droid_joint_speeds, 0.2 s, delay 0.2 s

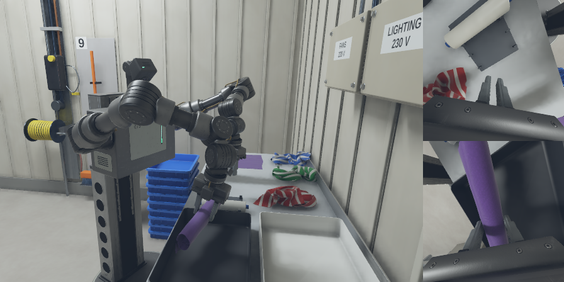R joints 118 8 -133 79 -66 47 52, 555 -173 113, -25 -4 -97, 95 21 -25, 44. L joints 119 26 -113 119 -69 19 71, 461 185 122, 0 0 -100, -94 34 0, 13. Torso joints 624. Base. Camera 1002 -817 558, -53 81 -25, 83 55 1

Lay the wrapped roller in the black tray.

[0.00, 0.05, -0.16, -0.02, 0.01, -0.08, -0.47, 0.65, 0.00, 0.01, 0.00, 0.01, 0.00, 0.00, 0.00, 0.88, 0.001, 0.000, 0.000, 0.00]
